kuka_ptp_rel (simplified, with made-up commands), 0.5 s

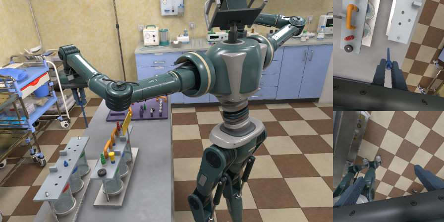R joints 30 108 -7 125 -63 99 -149, 281 -386 340, 0 0 -100, 0 -100 0, 110. L joints 84 89 -63 85 -92 111 -44, 350 581 304, 0 -1 -100, 63 77 -1, 14. Torso joints 484. Base. Camera -626 875 731, 71 -54 -46, -63 -78 -5

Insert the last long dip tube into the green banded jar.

R: PTP_REL {A1 0.11, A2 -0.01, A3 -0.14, A4 -0.03, A5 -0.02, A6 0.00, A7 -0.07}
L: PTP_REL {A1 -2.04, A2 3.97, A3 0.94, A4 -14.76, A5 -4.51, A6 -2.40, A7 -19.34}
L: GRIP(9.7)
